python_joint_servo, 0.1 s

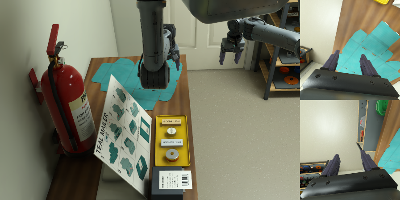R joints -26 9 -16 114 -7 -80 31, 280 -158 150, 11 5 -99, 10 99 6, 64. L joints -20 6 -18 109 -8 -82 21, 310 128 150, 10 -7 -99, 11 99 -6, 64. Torso joints 761. Base. Camera -890 433 1025, 75 -12 -65, -22 -97 -7
right.servo_j([-0.451, 0.151, -0.282, 1.992, -0.116, -1.396, 0.540])
right.gripper.move(0.064)
left.servo_j([-0.343, 0.103, -0.321, 1.909, -0.135, -1.436, 0.367])
left.gripper.move(0.064)
torso.move(0.761)
base.move(0.000, 0.000, 0.000)

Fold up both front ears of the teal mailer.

right.servo_j([-0.453, 0.149, -0.280, 1.992, -0.118, -1.396, 0.539])
left.servo_j([-0.343, 0.105, -0.323, 1.909, -0.133, -1.436, 0.369])
base.move(0.015, -0.027, 0.106)
